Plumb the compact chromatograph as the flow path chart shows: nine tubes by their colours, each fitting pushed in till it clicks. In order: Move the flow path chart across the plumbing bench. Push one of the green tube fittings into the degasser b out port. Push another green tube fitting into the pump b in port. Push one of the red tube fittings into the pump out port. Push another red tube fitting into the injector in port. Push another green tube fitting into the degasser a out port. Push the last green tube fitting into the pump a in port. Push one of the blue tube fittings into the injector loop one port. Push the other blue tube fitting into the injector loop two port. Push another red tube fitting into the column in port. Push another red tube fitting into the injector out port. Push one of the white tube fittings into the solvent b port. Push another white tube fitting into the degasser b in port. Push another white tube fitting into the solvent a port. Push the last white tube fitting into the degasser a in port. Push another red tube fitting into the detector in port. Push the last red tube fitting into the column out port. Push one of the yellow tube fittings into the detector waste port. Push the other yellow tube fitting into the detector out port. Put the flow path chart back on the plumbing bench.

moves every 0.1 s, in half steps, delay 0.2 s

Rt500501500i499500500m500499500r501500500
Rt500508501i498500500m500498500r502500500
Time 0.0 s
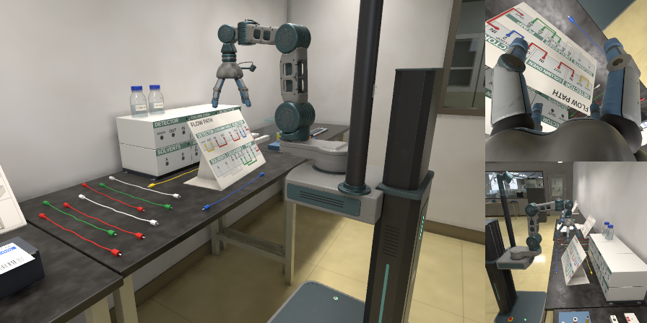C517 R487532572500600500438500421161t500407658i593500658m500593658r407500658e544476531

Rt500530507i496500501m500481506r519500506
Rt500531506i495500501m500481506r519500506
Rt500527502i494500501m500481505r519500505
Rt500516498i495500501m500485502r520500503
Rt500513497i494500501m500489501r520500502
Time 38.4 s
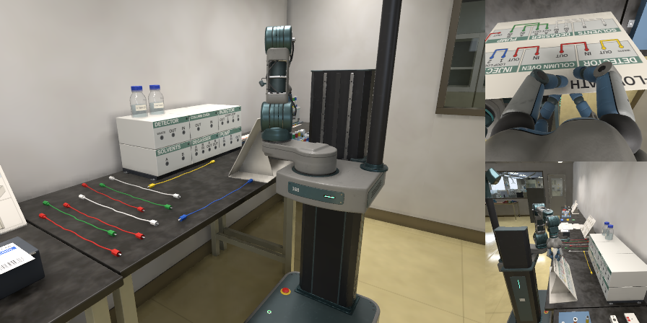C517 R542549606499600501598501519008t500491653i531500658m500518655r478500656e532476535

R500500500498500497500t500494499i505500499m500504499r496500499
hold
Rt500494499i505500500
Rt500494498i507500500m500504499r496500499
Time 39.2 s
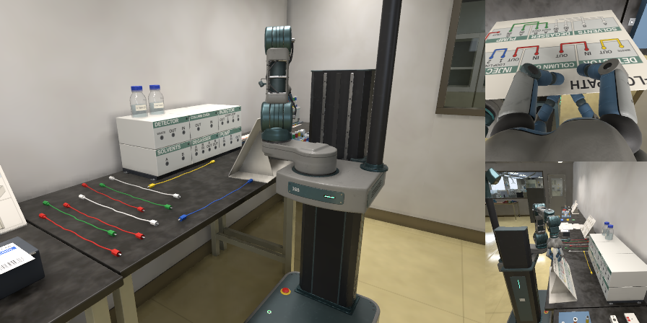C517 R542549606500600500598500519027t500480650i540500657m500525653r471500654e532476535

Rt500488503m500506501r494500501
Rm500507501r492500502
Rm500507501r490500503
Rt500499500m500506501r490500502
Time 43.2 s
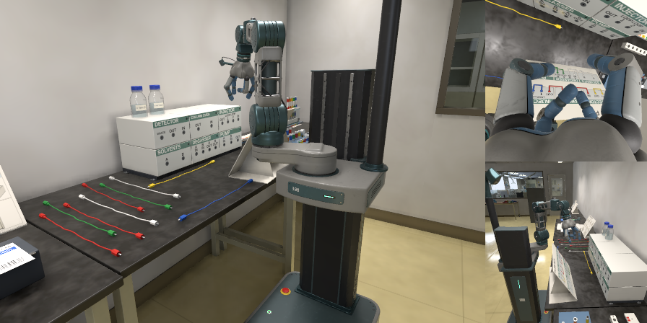C517 R486527594484593532587498550063t500459657i562500657m500541657r513500623e520475506

R324470365514468533500r504500492e508502415
R343468354508468535500r504500492e515500421
R369468351503470535500r504500492e520500429
R395472357500474530500r504500492e523500439
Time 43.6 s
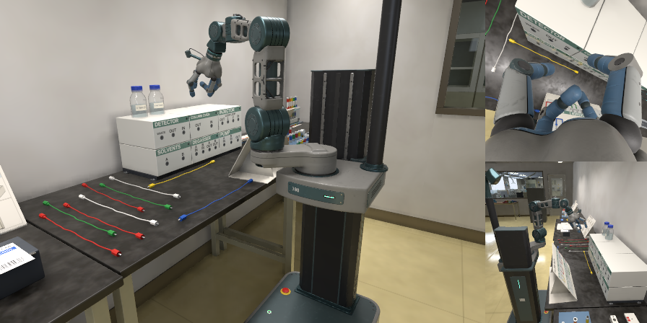C517 R449521567456583534572510568063t500459657i562500657m500541657r518500613e521476489

R419476371498478524500r503500492e523502451
R441480393496482521500r503500492e518502462
R463484425495486516500r502500493
R481492458r501500494
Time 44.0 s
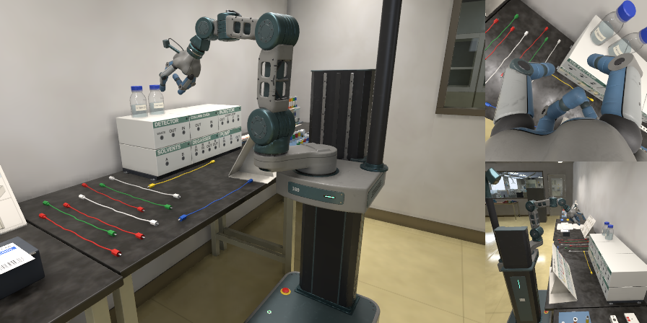C517 R431515539437574525558523578063t500459657i562500657m500541657r522500604e525476478

R492498486499496503500
hold
R500500500
hold
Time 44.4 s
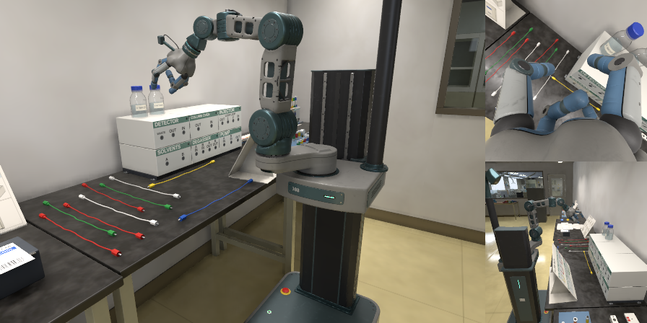C517 R428514534434572521554526580063t500459657i562500657m500541657r523500598e526476476

Ri498500500m500498500
Ri492500500m500496501
Ri495500501m500496501
Ri496500501m500495500
Ri496500502m500494500
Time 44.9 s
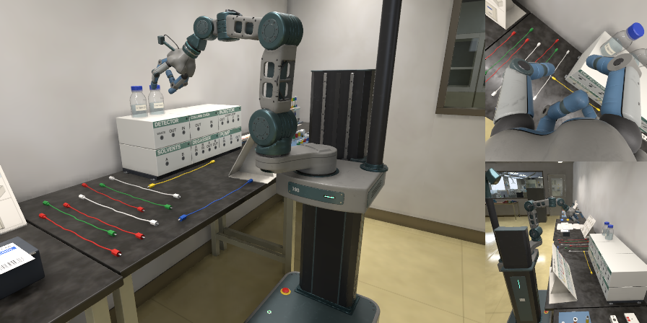C517 R428514534434572521554526580060t500459657i557500657m500538658r523500598e526476476

Ri495500501m500494499
Ri494500501m500494500
Ri493500500m500494499
Ri493500500m500494499
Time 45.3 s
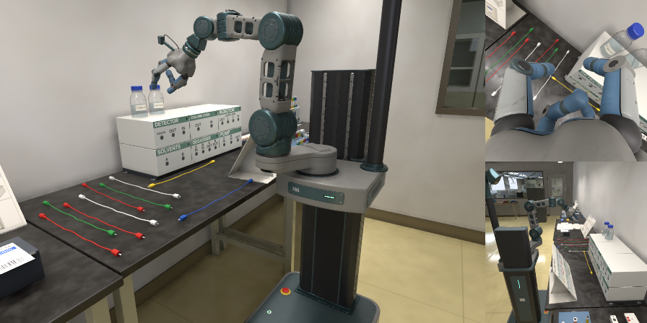C517 R428514534434572521554526580053t500459657i552500659m500532657r523500598e526476476

Ri493500500m500493499
Ri494500500m500494499
Ri494500500m500493499
Ri494500500m500493498
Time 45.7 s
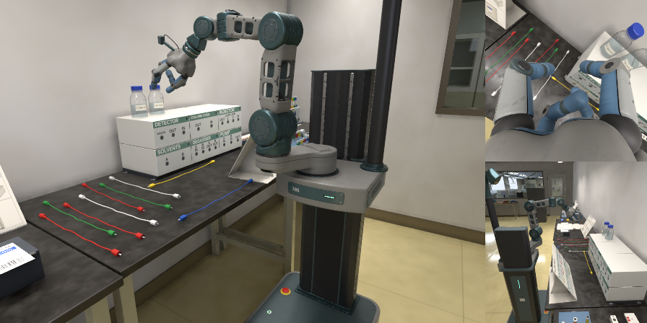C517 R428514534434572521554526580046t500459657i544500659m500524656r523500598e526476476

Ri494500500m500493498
Ri493500499m500493498
Ri496500501m500493498
Ri490500497m500493498
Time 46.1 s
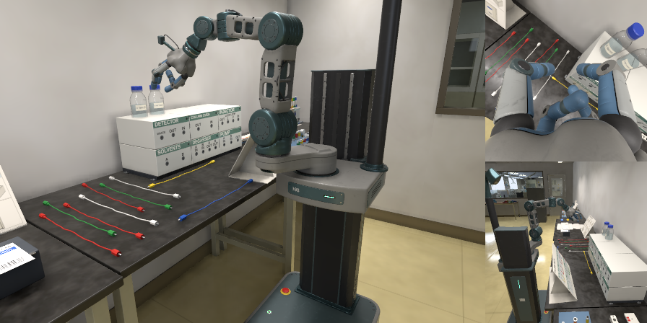C517 R428514534434572521554526580038t500459657i537500659m500516654r523500598e526476476

Ri490500497m500493497
Ri490500497m500493497
Ri491500496m500493497
Ri491500496m500494497
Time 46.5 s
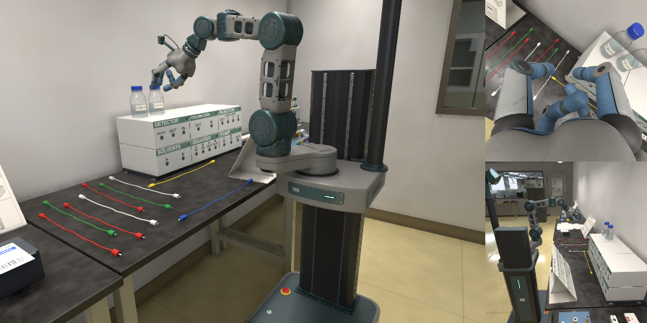C517 R428514534434572521554526580030t500459657i527500656m500508651r523500598e526476476

Ri491500496m500494497
Ri491500496m500494497
Ri491500495m500494497
Ri491500495m500494497
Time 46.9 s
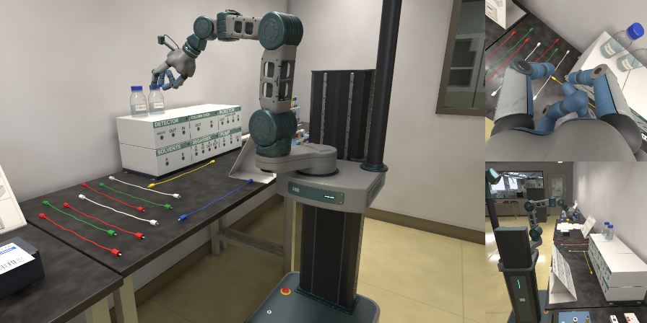C517 R428514534434572521554526580022t500459657i517500652m500501648r523500598e526476476

Ri491500495
hold
Ri487500492
R487502501i485500490
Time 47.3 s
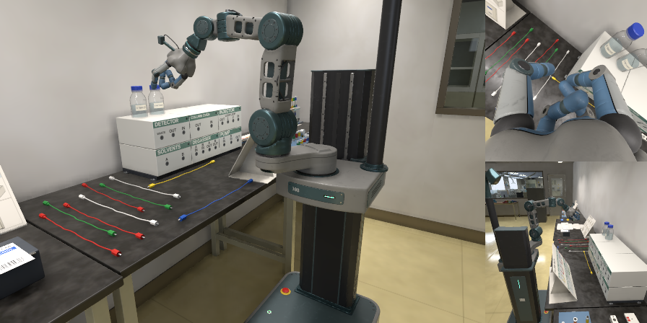C517 R428514534434572521554526580016t500459657i514500651m500495645r523500598e526476476

R469506501i485500490
R452528504i485500490
R442554507
R440578508
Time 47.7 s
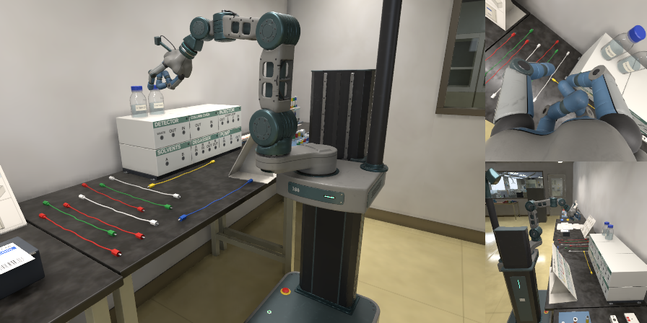C517 R423517534434572521554526580015t500459657i513500650m500493644r523500598e523476479

R440588508i485500490
R441592510
R441592510
R444594511
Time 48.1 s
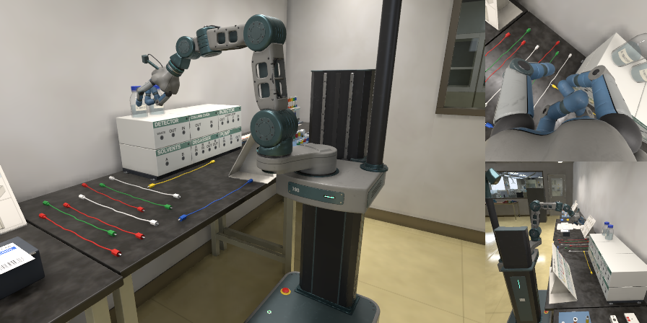C517 R410534536434572521554526580015t500459657i513500650m500493643r523500598e513477485

R443594509
R443594509
R444594511
R444594511
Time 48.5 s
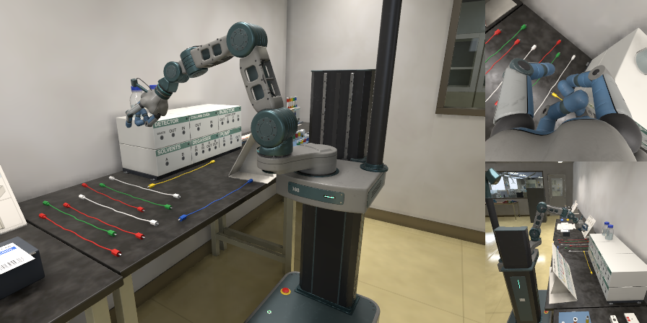C517 R398553538434572521554526580015t500459657i513500650m500493643r523500598e500482492

R444594511
R443594509
R441592510
R438588512
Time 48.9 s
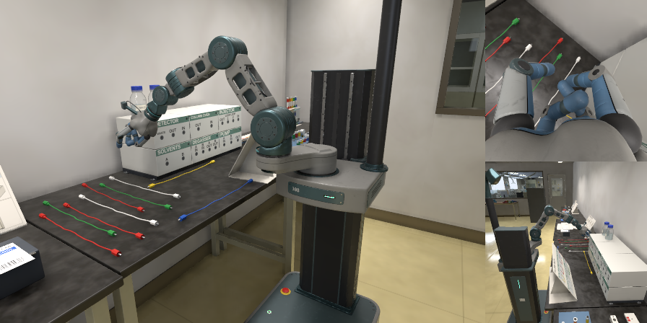C517 R385573540434572521554525580014t500459657i513500650m500493643r523500598e485491499

R433586512
R429578512499502503500
R423568511
R437558510
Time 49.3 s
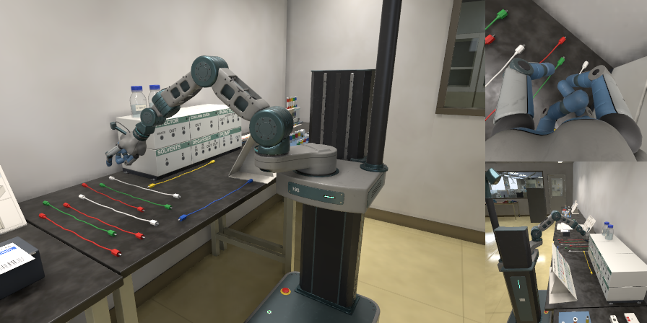C517 R371591542434572521554526580014t500459657i513500650m500493643r523500598e471505505

R458552507
R481534504
R494514501
hold
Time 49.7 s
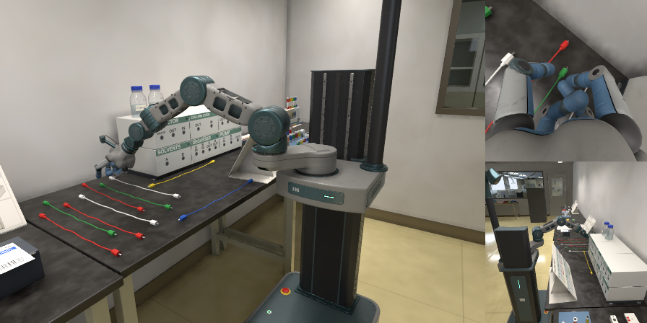C517 R362602543434572521555526580014t500459657i513500650m500493643r523500598e463517508

hold
R500500500
Ri508500505
Ri511500506
Ri511500506
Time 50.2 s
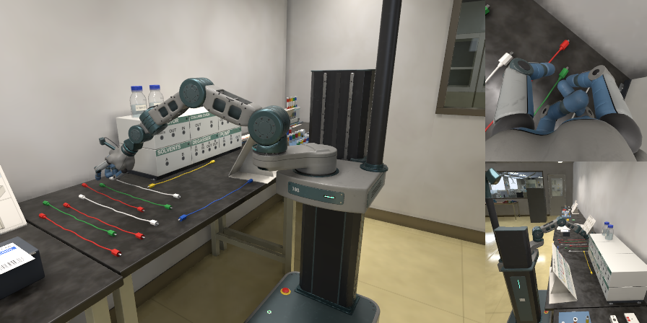C517 R362602543434572521554526580014t500459657i513500650m500493643r523500598e463518508

Ri509500504
hold
hold
hold
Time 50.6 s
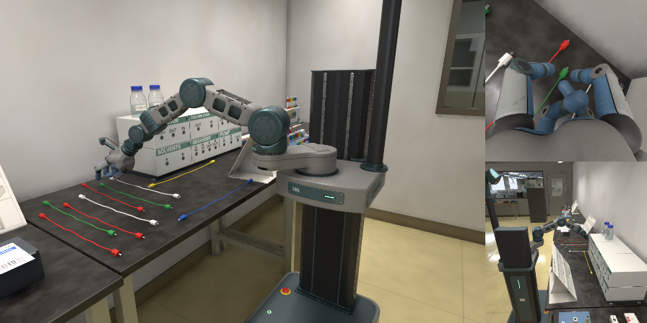C517 R362602543434572521554526580016t500459657i526500657m500494645r523500598e463518508

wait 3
Ri492500501
Ri483500492
Ri483500492
Ri484500491
Ri484500490
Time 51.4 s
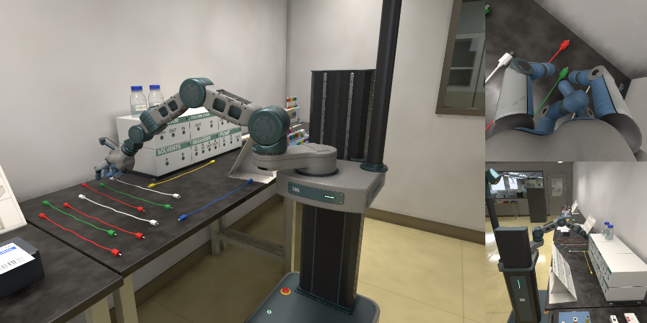C517 R362602543434572521554526580016t500459657i514500653m500494645r523500598e463518508

hold
Ri485500490
Ri485500490
hold
Ri485500490
hold
Ri485500490
Ri485500490
R496510505i485500490
R488526511502500499500i485500489
R485536515i485500489
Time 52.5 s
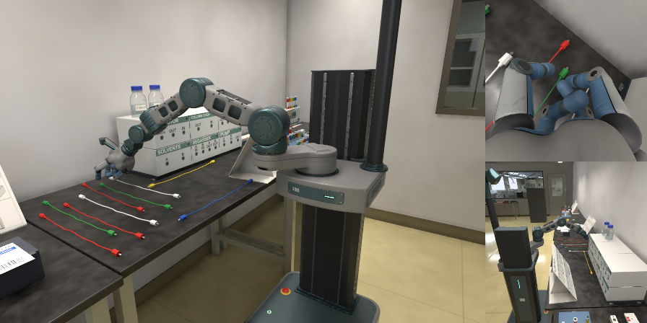C517 R361602543434572521554526580012t500459657i510500651m500490641r523500598e462518508

R488536511i485500489
R494530506
R498524501
R500518500i485500489
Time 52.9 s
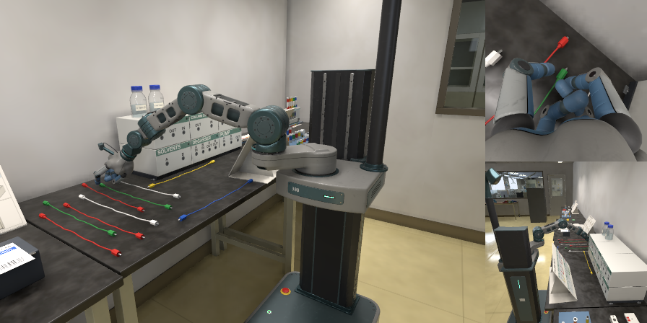C517 R359609545434572522554525580010t500459657i507500649m500488639r523500598e460525510

hold
hold
hold
Rt500514501
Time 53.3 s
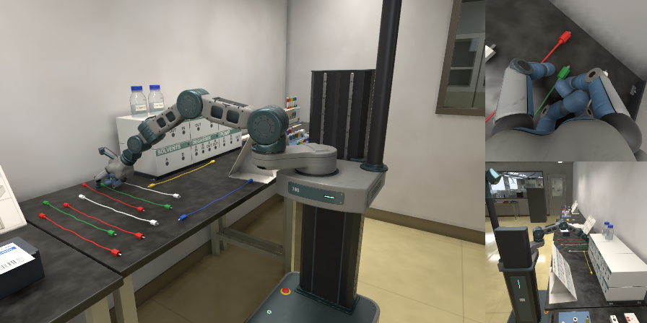C517 R359612546434572522554526580009t500459657i506500649m500488639r523500598e459527511

hold
Rt500516500
Rt500516499
Rt500516498
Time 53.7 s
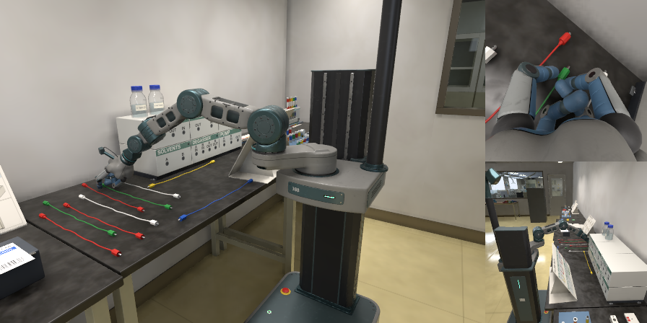C517 R358611545434571522554526580000t500471659i506500649m500488639r523500598e459527511

Rt500519496
Rt500524491
Rt500528485
Rt500527486
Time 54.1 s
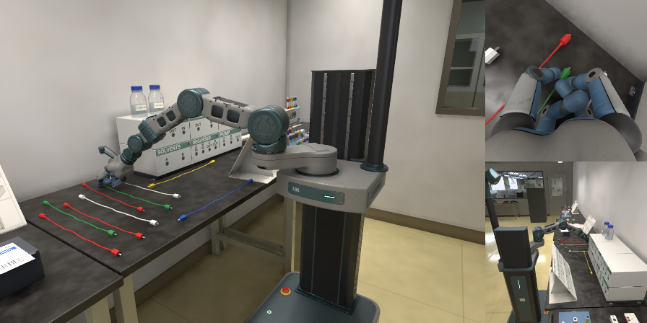C517 R359611545433571521554526580000t500474662i507500649m500488639r523500598e460526511

Rt500525487
Rt500526486
hold
hold
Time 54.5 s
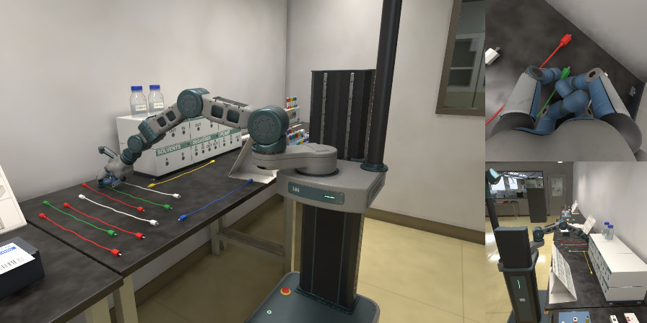C517 R358611545433571521554527580000t500475661i507500649m500488639r523500598e459526511

R503480501
R505450497500500500500
R509418488
R521408484
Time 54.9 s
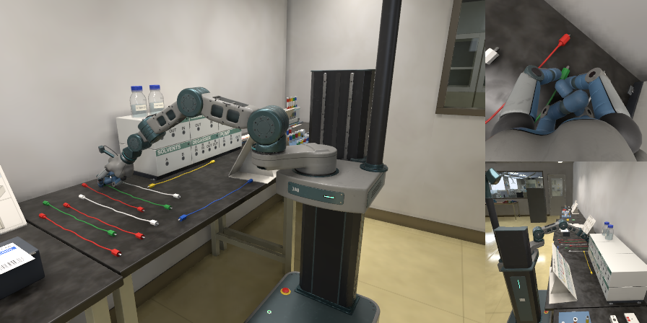C517 R359606545433571521554526580000t500475660i507500650m500488639r523500598e461523510

R528400477
R535398476501500497500
R536394475
R536394475
